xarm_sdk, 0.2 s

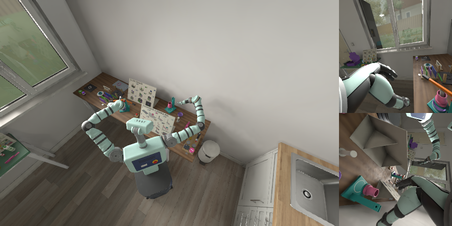R 488 -534 280, 74 2 -67, -2 100 0, 81, tips 13 -10 103, 18 89 104, 3 90 105. L 601 179 382, 57 -6 -82, -26 -96 -11, 56, tips 13 -5 104, 17 -74 105, 4 -74 105. Base. Camera -331 -59 1370, 54 -21 -82, -34 -94 2
right.set_servo_cartesian([487.5, -534.1, 279.9, -179.9, 48.1, -178.5])
right.set_gripper_position(850)
right.move_thumb(12.7, -10.4, 103.3)
right.move_index(17.8, 89.0, 104.3)
right.move_middle(3.4, 89.6, 105.3)
left.set_servo_cartesian([600.9, 179.3, 382.0, -172.3, -34.5, -19.8])
left.set_gripper_position(593)
left.move_thumb(12.9, -5.0, 104.2)
left.move_index(17.3, -73.8, 105.2)
left.move_middle(3.5, -73.8, 105.4)
base.move(0.0, 0.0, 0.0)

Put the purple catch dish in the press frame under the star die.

right.set_servo_cartesian([486.6, -534.6, 236.5, -180.2, 48.5, -179.6])
right.move_thumb(12.6, -10.3, 103.3)
left.set_servo_cartesian([601.0, 178.7, 382.1, -172.3, -34.5, -19.8])
left.set_gripper_position(598)
left.move_thumb(12.8, -4.7, 104.2)
left.move_index(17.2, -74.0, 105.2)
left.move_middle(3.5, -74.0, 105.4)
base.move(0.0, 0.2, 0.0)
